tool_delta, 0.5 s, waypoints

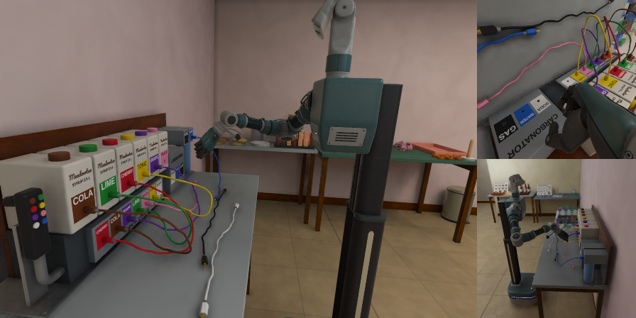R -189 266 1219, -75 51 42, -11 53 -84, 17, tips 17 25 107, 17 69 108, 6 44 74, -10 40 66, -21 39 59. Base. Camera 1290, 1 23 97, 100 -3 0

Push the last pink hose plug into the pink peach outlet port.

R538495545530520551499t501500499i501501500m500500500r500500500l500500500 B500500500
